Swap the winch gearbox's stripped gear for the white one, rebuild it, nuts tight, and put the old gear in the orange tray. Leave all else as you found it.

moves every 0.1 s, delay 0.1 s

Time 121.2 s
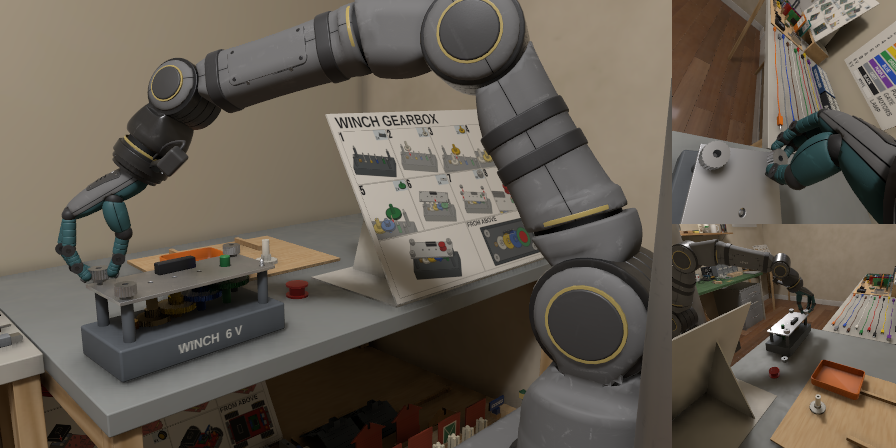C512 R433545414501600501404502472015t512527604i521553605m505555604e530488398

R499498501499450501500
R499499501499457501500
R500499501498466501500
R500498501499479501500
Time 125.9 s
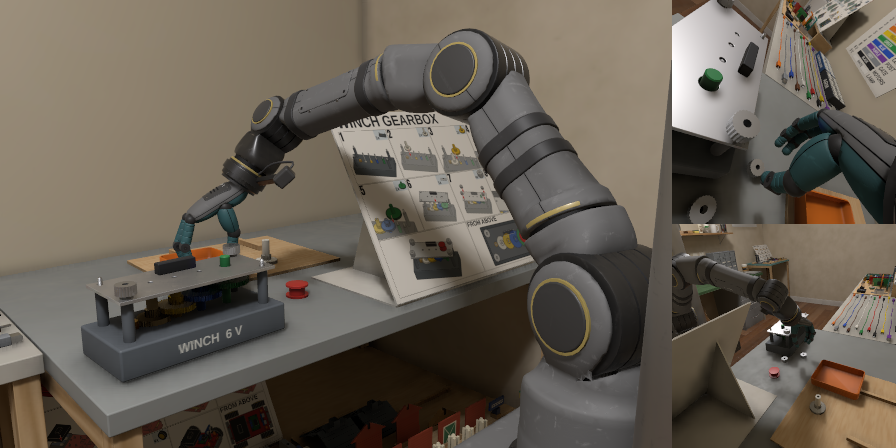C512 R455552455500600500401500484032t513517604i520561605m505561605e537492411

R510463488500551500500
R514466485500551500500
R518474480500550501500
R521483477501547501500
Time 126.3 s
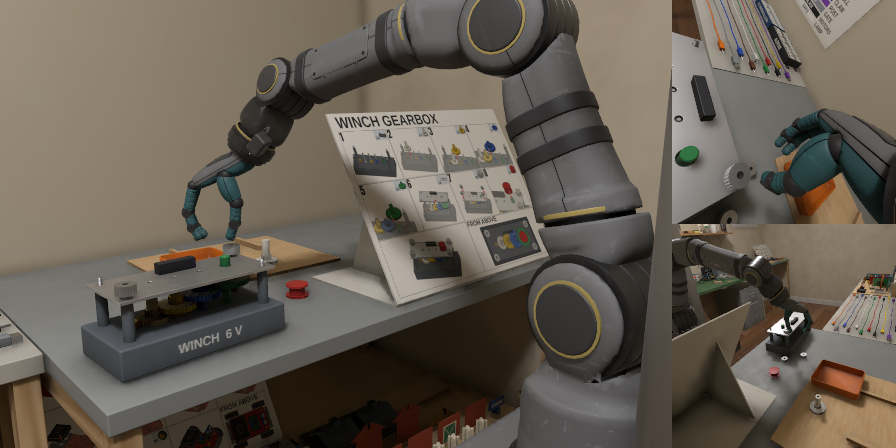C512 R458542452501600500405501532032t513517604i520561605m505561605e542484398

R519493479501536501500
R514501484500523500500
R508504492500511500500
hold
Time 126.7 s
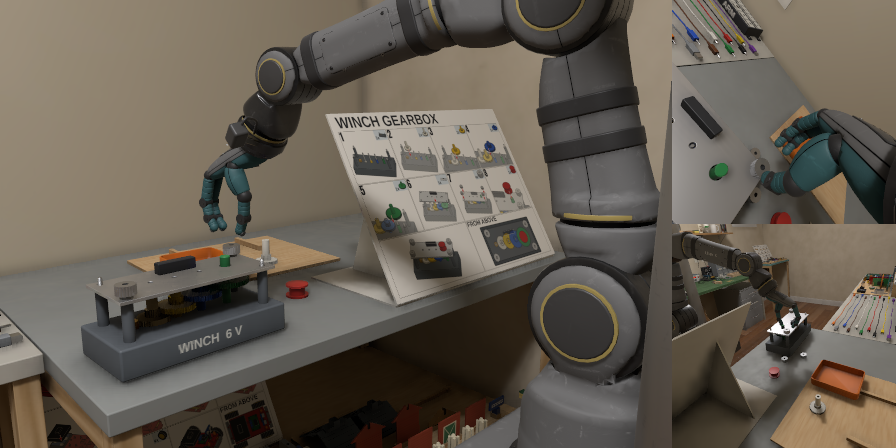C512 R464540445500600500425500566032t513517604i520561605m505561605e548479385

hold
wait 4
R500501500
hold
hold
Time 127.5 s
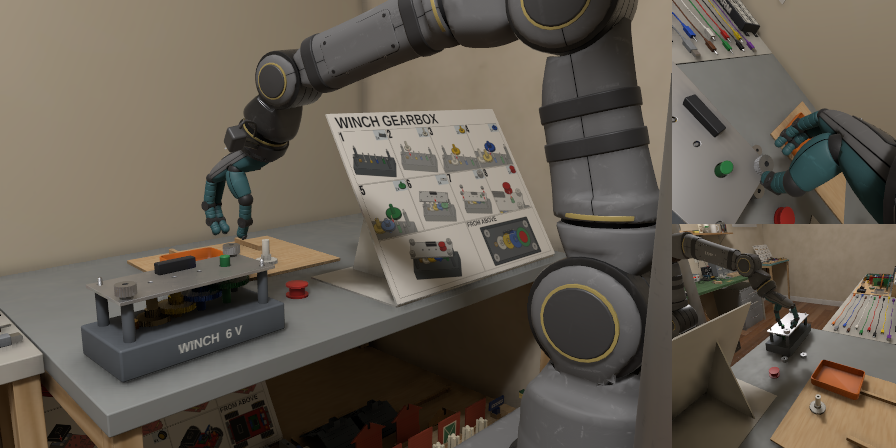C512 R464541445500600500426500567032t513517604i520561605m505561605e549479385

R500500501
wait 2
R501503501
R501507501
R501511501
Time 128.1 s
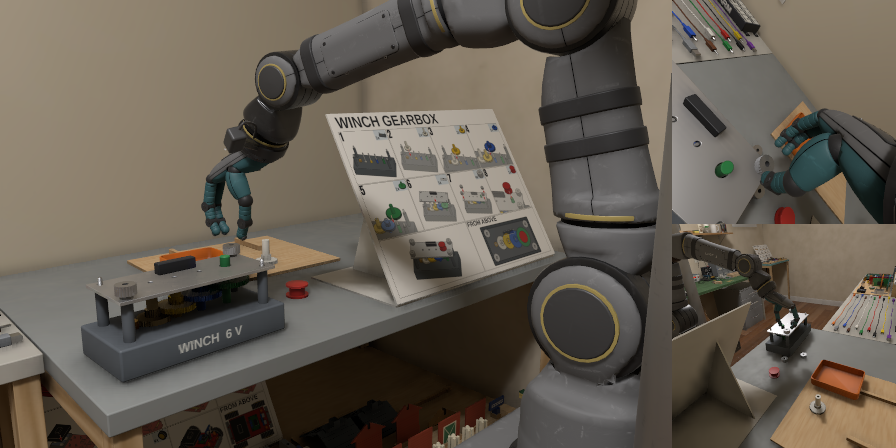C512 R464541445500600500425500567032t513517604i520561605m505561605e548479385

R501513501
R500513500
R500511500499503500500t500502500i500499500m500498500
R500508500499517500500i500500501m500499500
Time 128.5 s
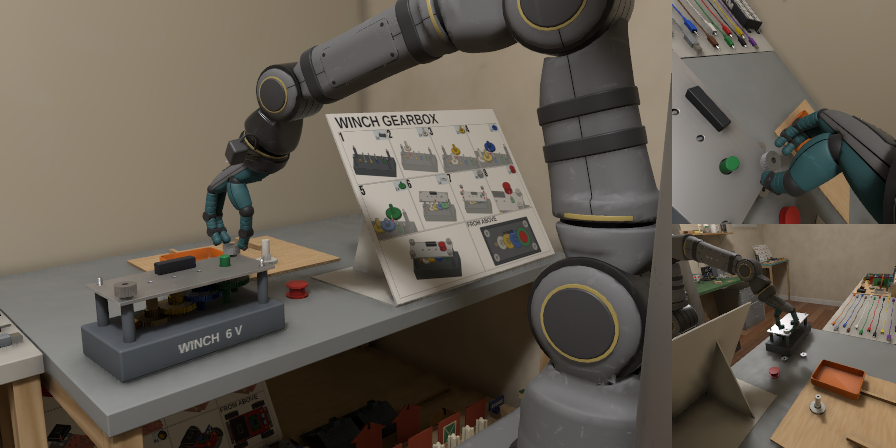C512 R464545445500600500425500567032t513517604i520561605m505561605e548480385

R500504500499533499500t500506499i500498500m500497499
R500501500500548500500t500500501i501500500m500499500
R500499501501558500500t500504499i500497499m500497499
R500498503502564500500t500498500i500501500m500501500
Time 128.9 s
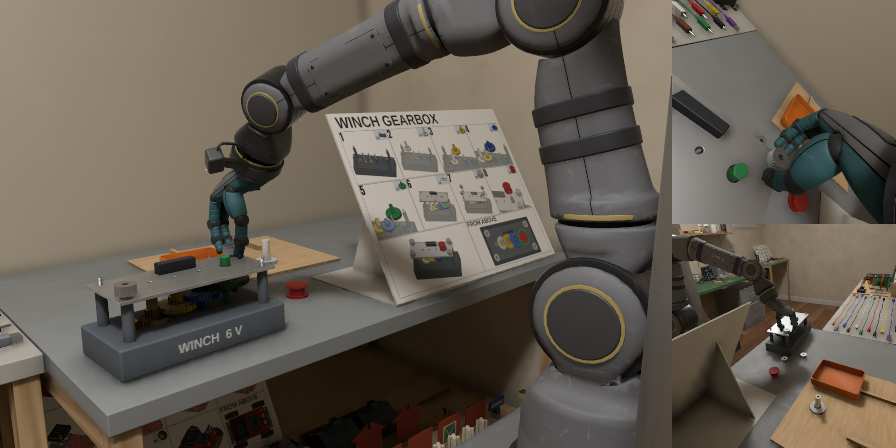C512 R465547444501600498453502588027t513520604i520560605m505559605e544480386

R499498503502567500500t500504500i500498500m500498500
R499499502502567500500t500507499i500496500m500497500
R500499501501567499500t500503501m500496501
R501500500501554499500t500497501i500496501m500496501
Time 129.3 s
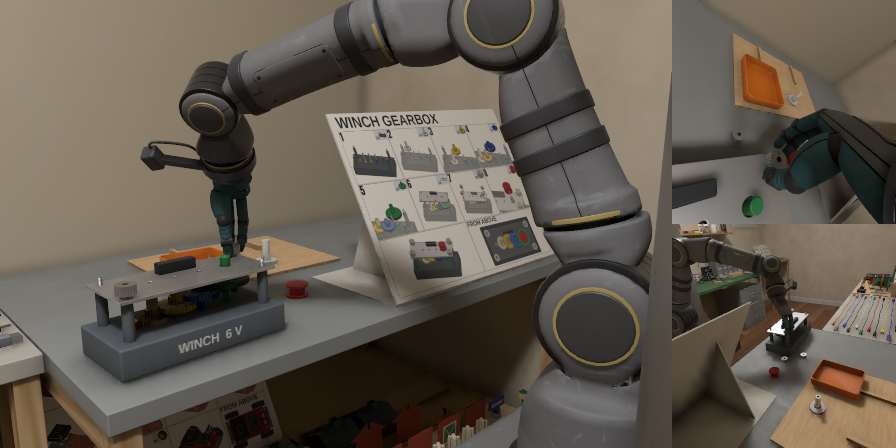C512 R464547445499600499514501599023t513523604i520558605m505557605e535484389

R501500500500535499500i500496500m500496500
Ri500495500m500495500
Ri500494500m500495500
R500500500500501500500i500495500m501500500
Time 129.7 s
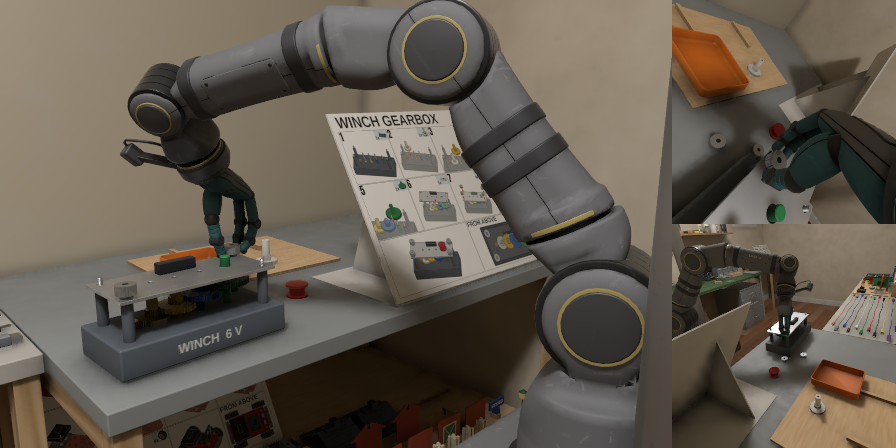C512 R464547445500600500558500581020t512520605i520552605m505552606e524490393

Rt501506499i499499499m500498499
Rt501511497i499497498m500496497
Rt501515496i499495498m500493497
R500500500500497500500t501515496i499493498m500493497
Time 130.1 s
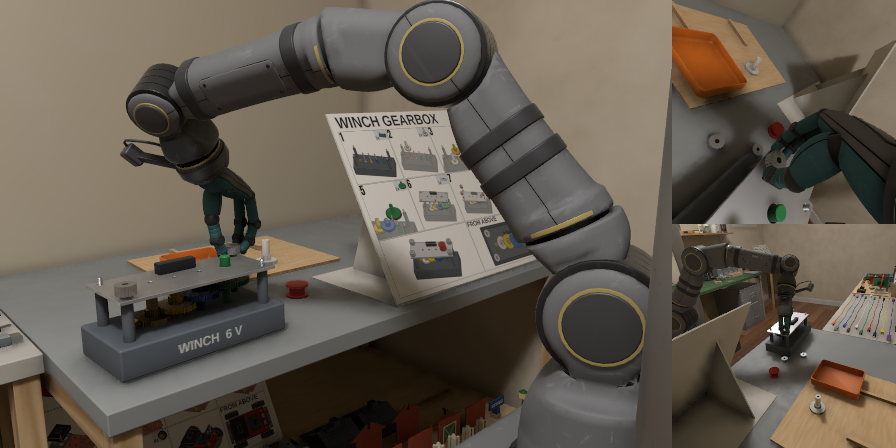C512 R464547445500600500559500581016t513523604i520552605m505552605e524490393

R500499500500487500500m499492497
R500499500500473500500t500509498i499495498m499494498
R500499501500455500500
R501499501500440500500
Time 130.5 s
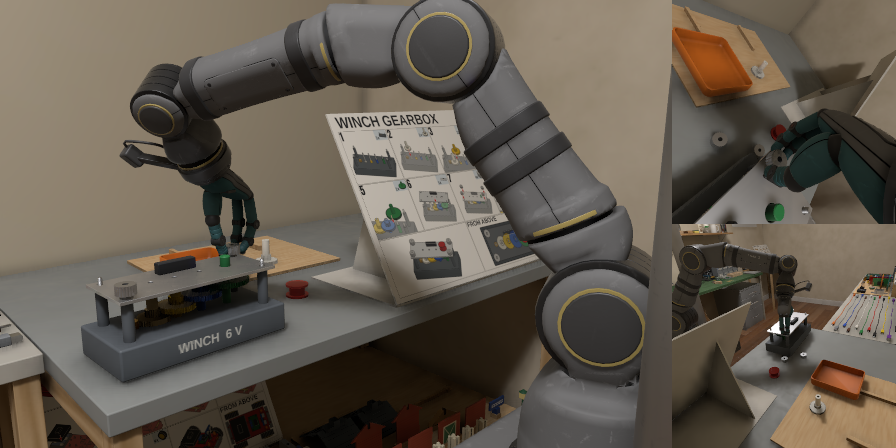C512 R464547445500600500549500587015t513524604i520552605m505552605e526488392

R501500500500430500500
R501500499500427500500t500511497
R501500499500431500500t500513496i499494498m500494497
R501500500500437501500t500514496i499492498m500493497
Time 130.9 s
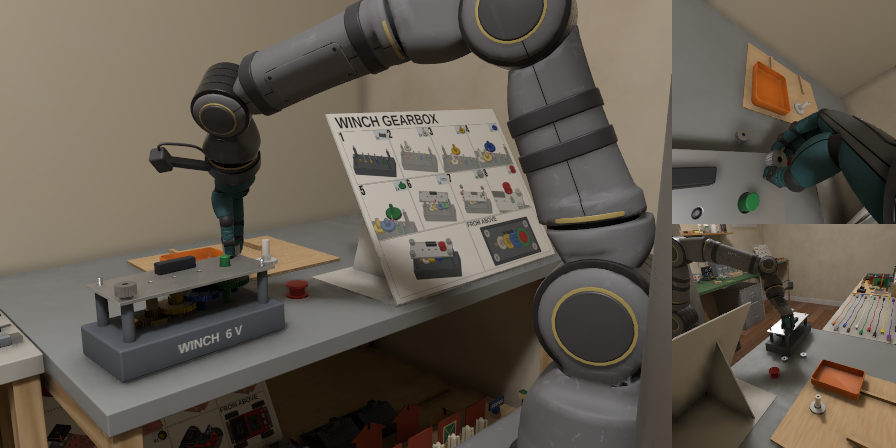C512 R464547445501600499482501598015t513524604i520552605m505551605e541481387

R501500500500442501500i498491497m500491496
R501500501500444501500
R501500501500445501500
R501500501500441501500
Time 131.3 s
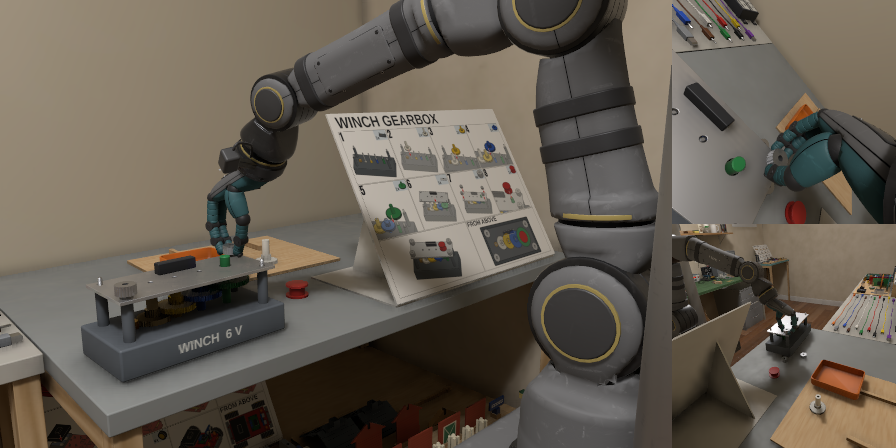C512 R464547445501600499424501565015t513525604i520553605m505552605e547480386

R501499501500435501500
R500499501499429502500
R500499501498425502500
R501499501498431502500
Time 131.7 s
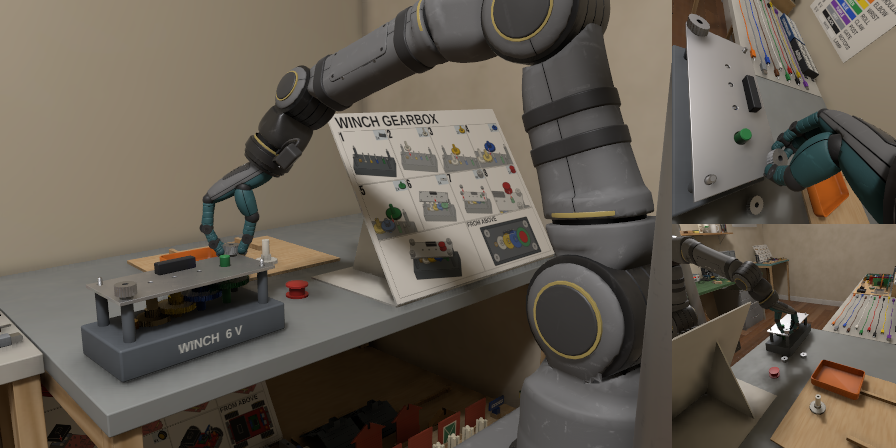C512 R464547445502600501400502493015t513525604i520552605m505552605e543483398

R501500501498442501500t499512496
R501500501499474501500t499506499i500496499m500496499
R501500501499514500500t500501500i500501500m500501500
R501499501499548500500t500499500
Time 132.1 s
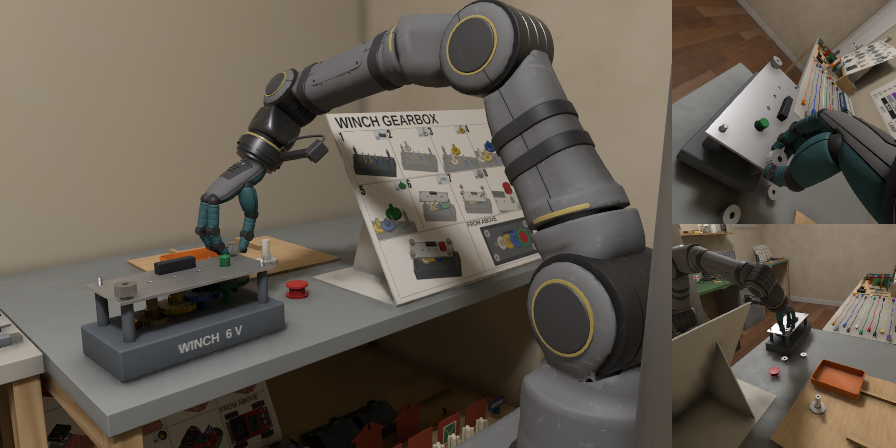C512 R464547445500600501418500442016t513524604i520552605m505552605e539488407

R501499501499567500500t500499500i499502500m500502500
R501499501500570500500t500498500i500502500m500502500
R502499500500567501500t500497500i500503500m500503500
R501499500501562501500i500503500m500503500
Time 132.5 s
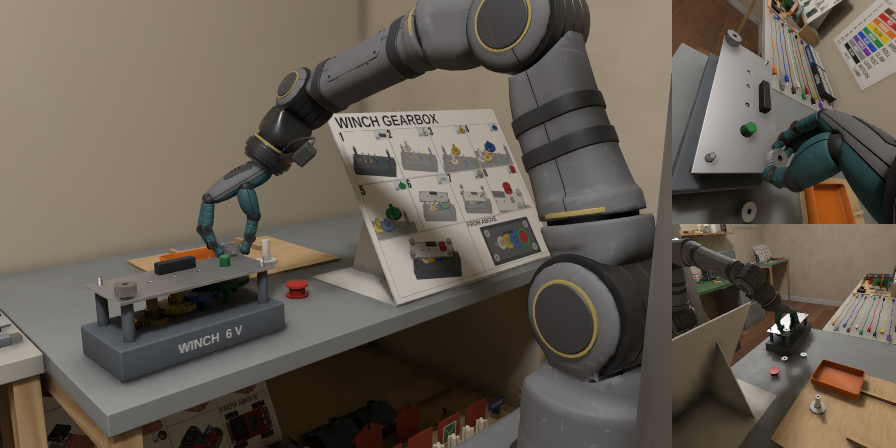C512 R464547445502600500400502506021t513522604i520555605m505555605e546481392

R500499500501559501500t500499500i500503500
R499499500501556501500
R498499500501556501500
R499499501501559501500
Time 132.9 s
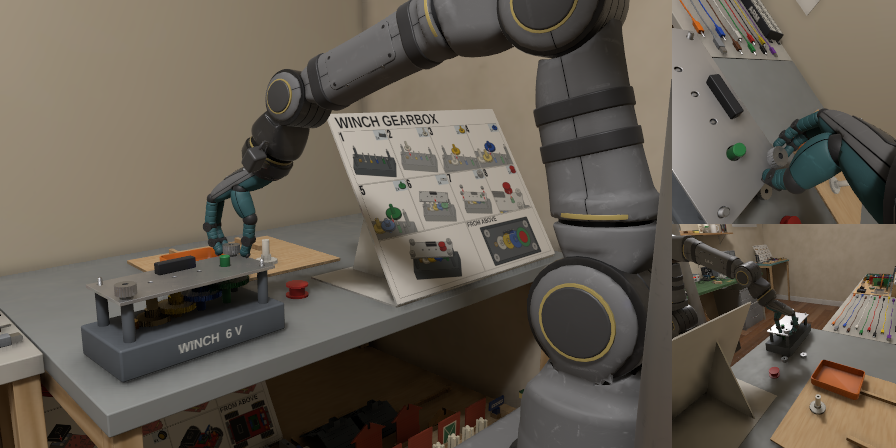C512 R465547444501600499420502560025t513520604i520558605m505557605e547480386

R499498502501565500500i500499500
R499498503502570500500
R499498503502574499500t500503500i500498500
R500498502502576499500t500505500i500495500m501499499
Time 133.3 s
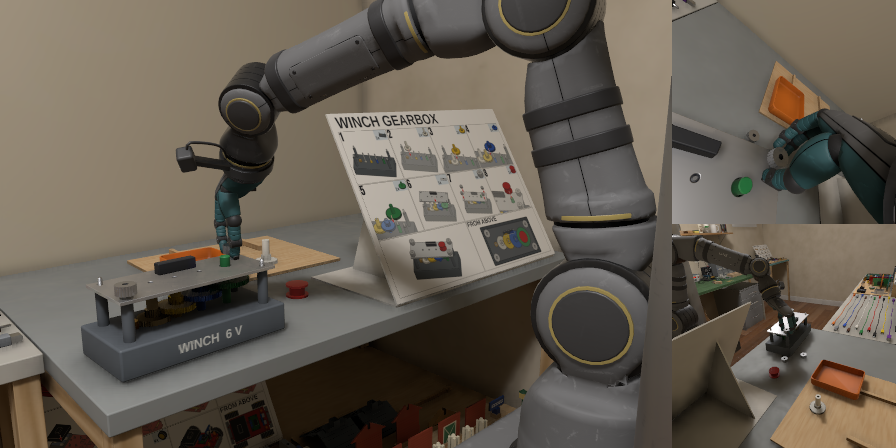C512 R464547444500600498484502599025t513520604i520558605m505558606e539482388

R501499501502571499500t500505500
R501500500502542499500t500499500i500495500
R501500500501506498500t500499500i500495500
R501500500500469499500i500495500
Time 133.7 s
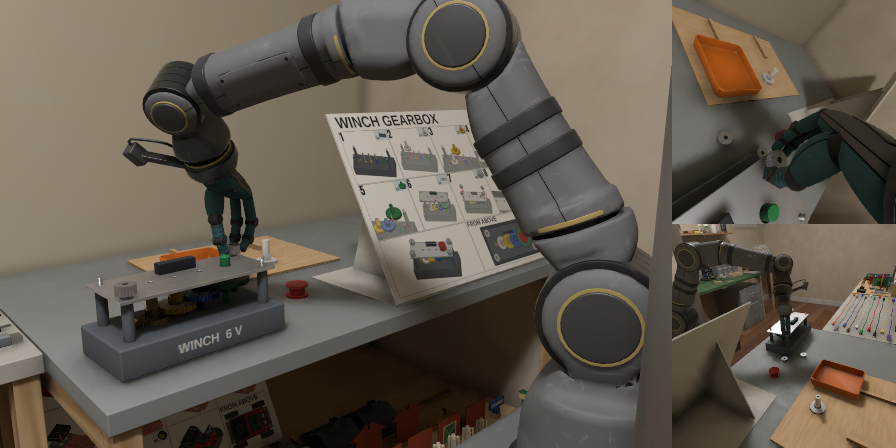C512 R464546445499600500547501588020t512523605i520553605m506557605e527488392

R501499500500445499500t501505499i500499499m500499500
R501500499500432500500t501510497i499498498m499497499
R501499499500427500500t501515496i499495498m499495499
R502499500500430500500t500515496i498493498m500494498
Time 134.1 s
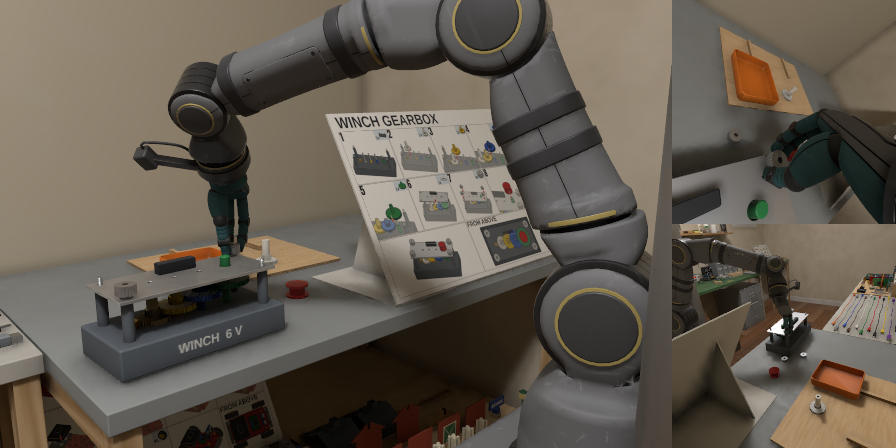C512 R464547445500600499494501600017t514524604i520552605m505555604e540482387

R502499501501435500500t499514496i498491497m500495498
R502499502501441501500i498490497m500494498
R502499503501444501500
R502499503500445501500
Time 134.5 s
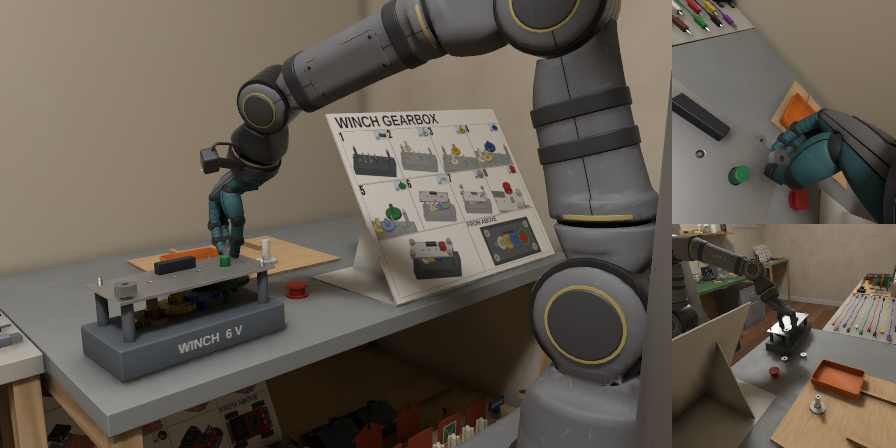C512 R464547444501600499436502577015t514527604i520553605m505555604e547480385

R501499503500442501500
R501499503500435501500
R500499503500429502500
R500499503499425502500
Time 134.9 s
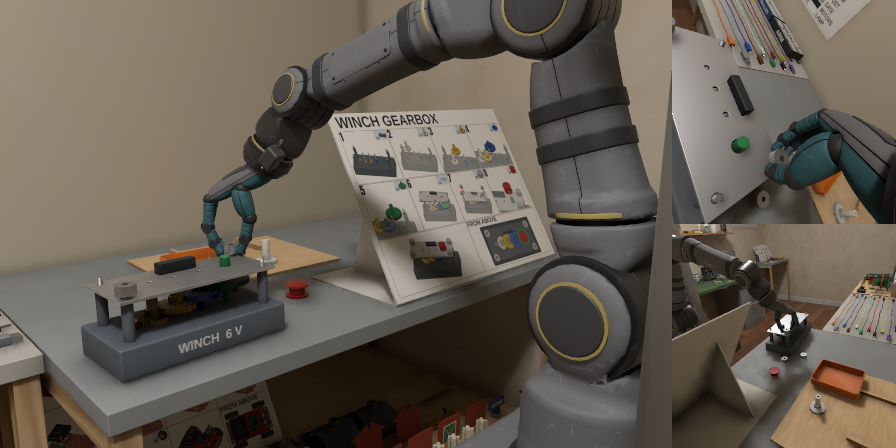C512 R465547444503600500401503515015t514527604i520553605m505555604e545482393

R500499503499430503500
R500499503498440502500
R500499502499469502500t499507498i499496499m500497499
R500499502499509501500t500501500i500501500m500501500
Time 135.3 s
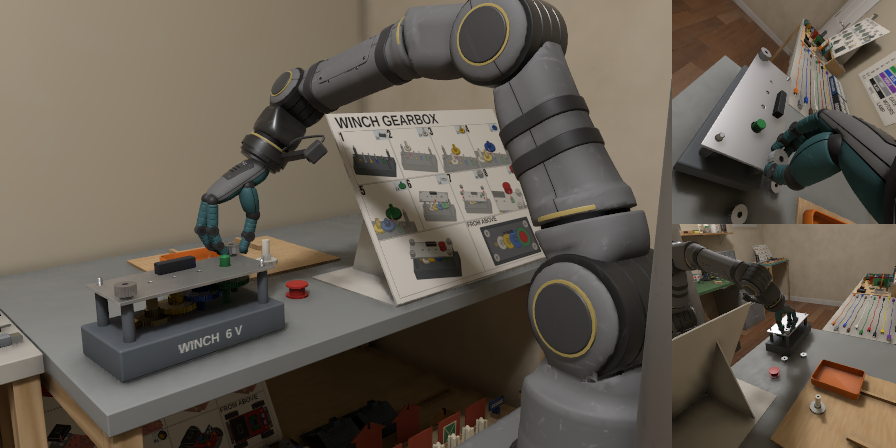C512 R465547444501600500416501445015t514526604i520552605m505554604e539489407

R499499502500544500500t499499500
R500499501500565500500t499499500i500501500m500502500
R500499501500571500500t500499500i500501500m500503500
R501499500500569501500t500498500i500502500m500503500
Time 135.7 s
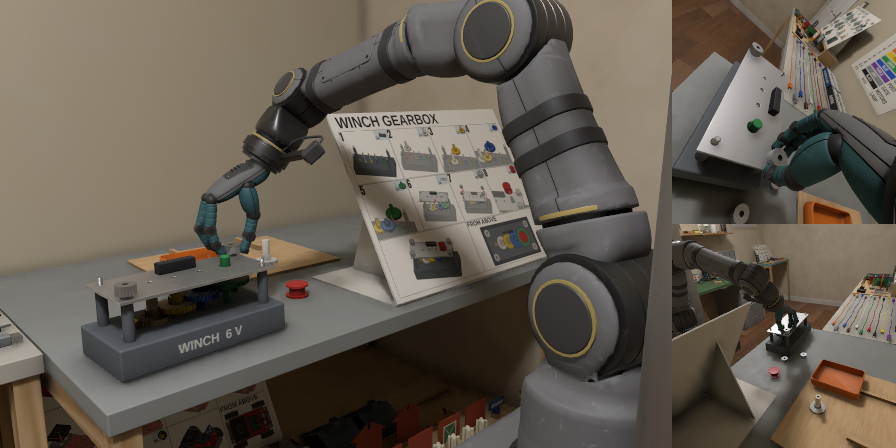C512 R464547445501600500403501475019t513524604i520554606m505555604e542484400

R501499501501564501500t500497500i500503500
R500499501501560501500t500498500i499503500m500499500
R499499500501557501500m500499500
R499499500501556501500i499502499
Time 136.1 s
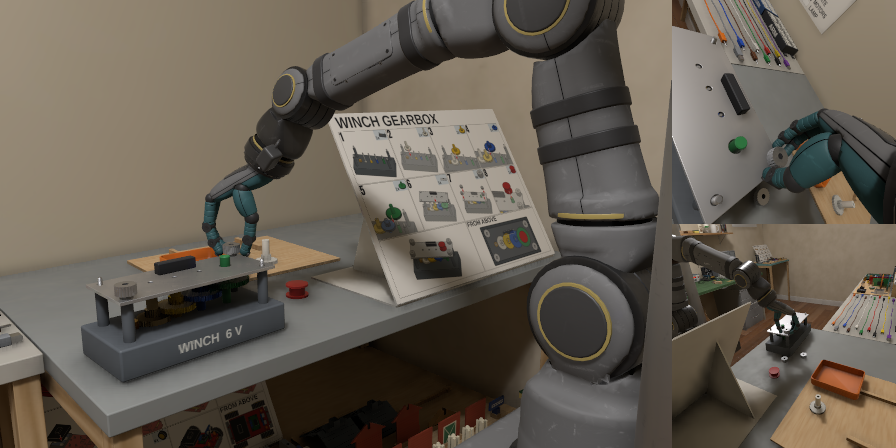C512 R465547445502600499415502553024t513521604i520558606m505558604e547480386

R499498501501560501500t500499500i500502500
R499498502501565501500i501501500m500501501
R499498503502570500500
R499498503502574500500t499503500i500497500m500499501
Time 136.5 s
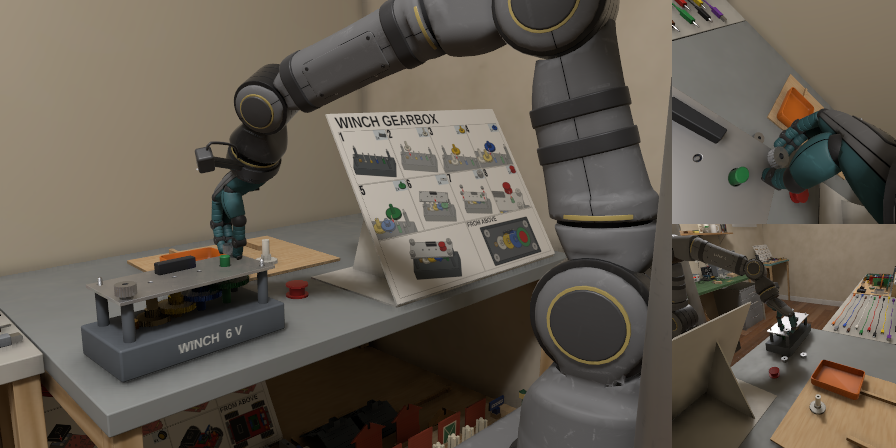C512 R465547444500600498465502594026t513521604i520559605m505558605e542481386

R500498502502576499500t499505500i500495500m500495500
R501499501502573499500i500495500m500495500
R501499500501554498500t500499500i500495500m500494500
R501500500501531498500t501500500i500494500m500495500
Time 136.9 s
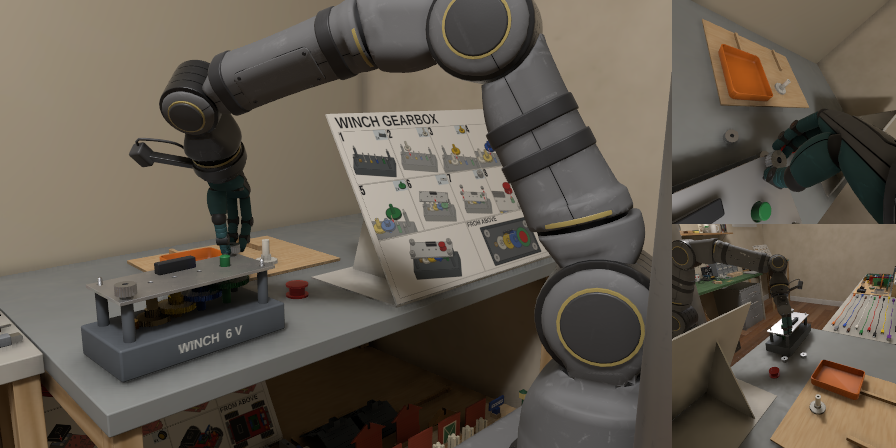C512 R464546445499600499535501594020t512523605i520555605m505554605e530486390

Ri500494500m500499500
Ri500494500
Rt501508498i499498499m500496498
Rt501513497i498496498m500492497
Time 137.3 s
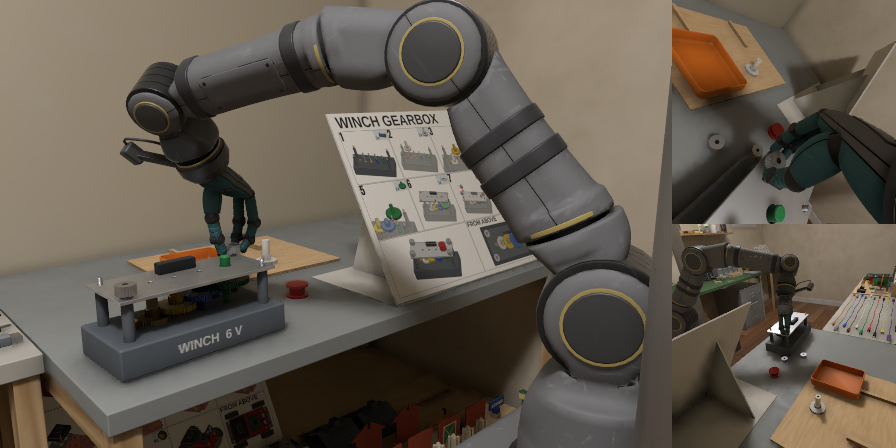C512 R464546445500600500558500581018t512521605i521551606m505553606e524490392

R500500499499494500500t502518494i498492496m499490496
R500500499499483500500t501512497i499494498m499493498
R500500499500466500500t501511497i499494498m500493497
R500500499500448500500t501512497i498493498
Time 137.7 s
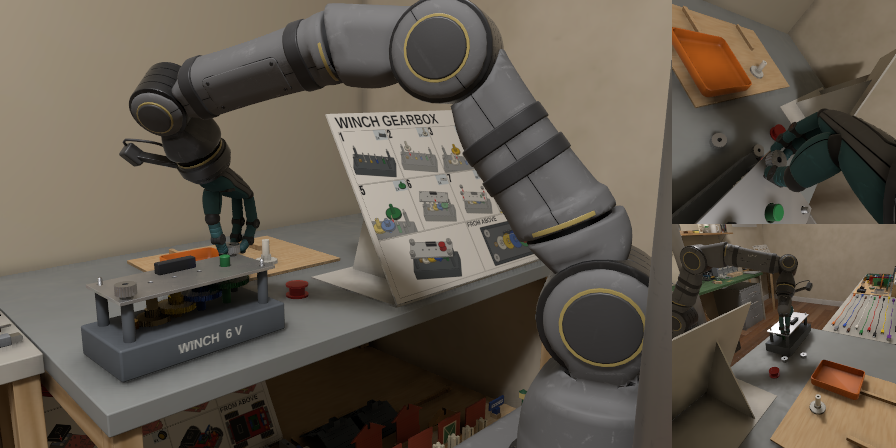C512 R464546445500600500546500589015t513524604i520551606m505552606e527488391

R500500499500435500500t501514496i498492497m500492496
R500500499499427500500t501516495i498491497m499491496
R501500498500428500500t500515495
R501500498500433501500
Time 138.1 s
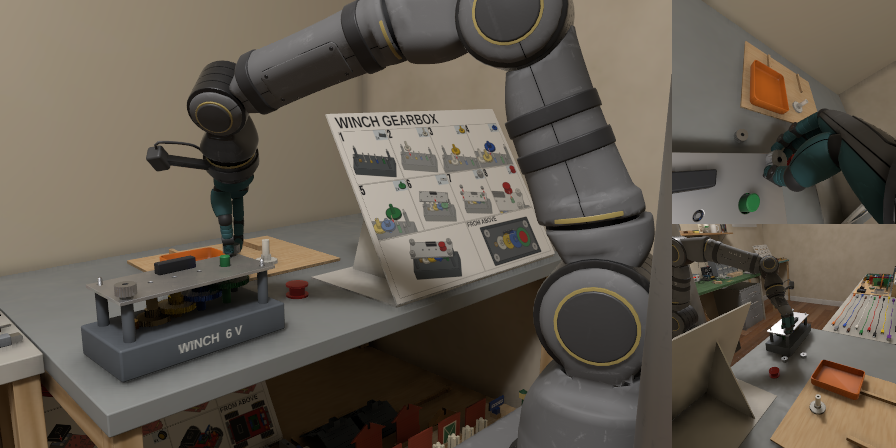C512 R464546445501600499484501599015t513524604i520552606m505552605e538482388

R501500499500438501500
R501500500500442501500
R501500500501444501500
R501500501500444501500
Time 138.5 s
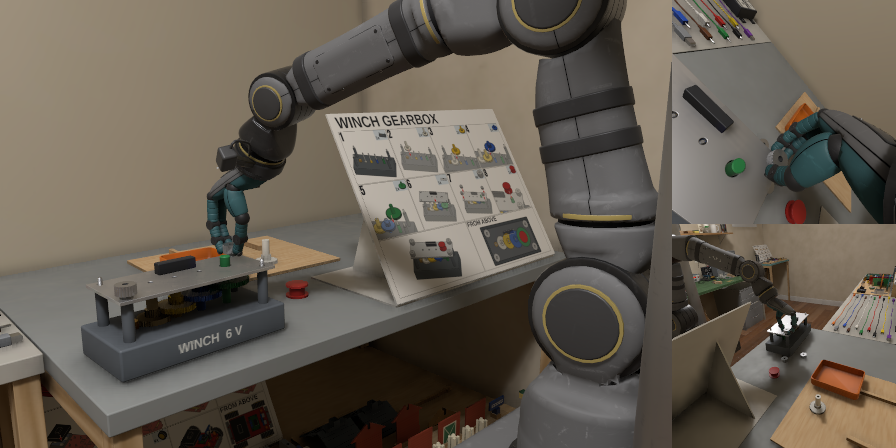C512 R464546444501600499420502560014t513526604i520552606m504553605e547480386

R501500501500439501500
R500500501499432501500t500513496i499489496
R500500500499427502500
R500500500499426502500
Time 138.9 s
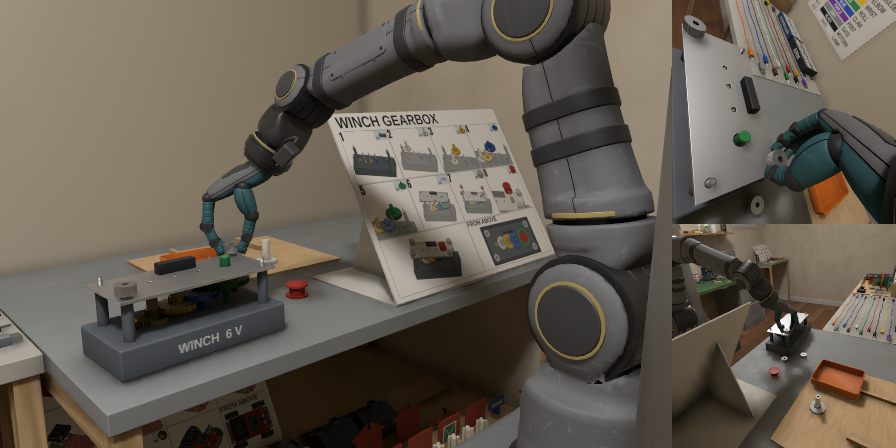C512 R464546444502600500400502495014t512525604i520551605m504552605e544482395

R501499501499435502500
R501500501499452502500t500511497i499494498m500493498
R501500501499490501500t500504499i499498499m500498499
R501500501499528500500t500500499i500501500m500501500
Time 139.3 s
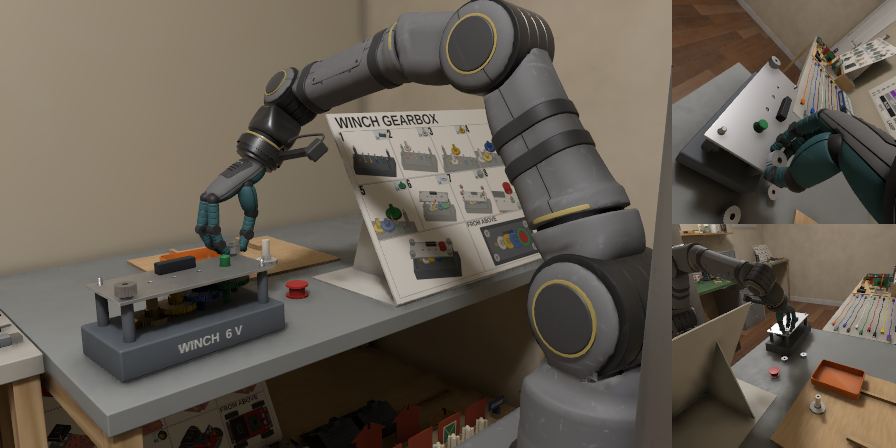C512 R464546444500600501418500442015t512523604i521550605m504551605e539488406

R501500501499557500500t500499500i500502500m500502500
R501500501500569500500t500499500i500502500m500502500
R502499501500570500500t500498500i500503500m500503500
R501499500501566500500t500496500i500506500m500506500
